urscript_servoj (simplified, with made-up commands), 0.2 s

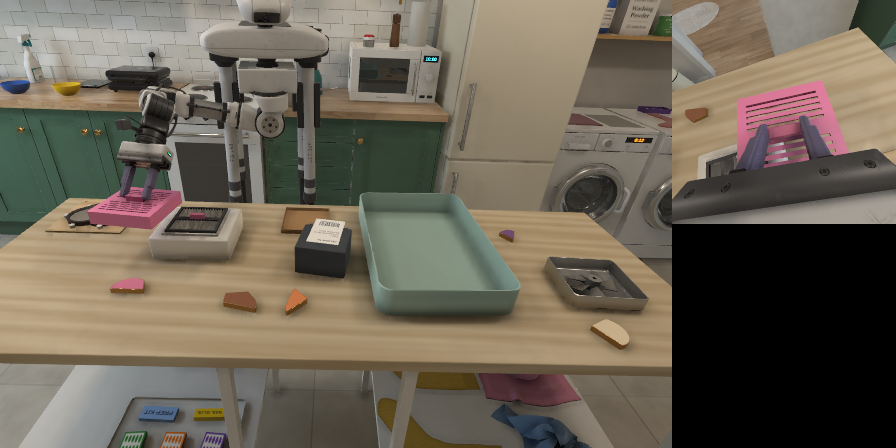R joints 90 101 -79 106 -104 60 -140, 775 -321 161, 69 -21 -69, -28 -96 1, 43. Torso joints 553. Base. Camera 1665 -6 567, -85 16 -50, 16 99 3
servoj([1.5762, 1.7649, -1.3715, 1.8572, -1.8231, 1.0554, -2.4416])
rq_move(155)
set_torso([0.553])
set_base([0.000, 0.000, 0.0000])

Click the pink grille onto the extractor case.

servoj([1.5830, 1.7894, -1.3521, 1.9975, -1.8450, 1.0819, -2.3247])
rq_move(178)
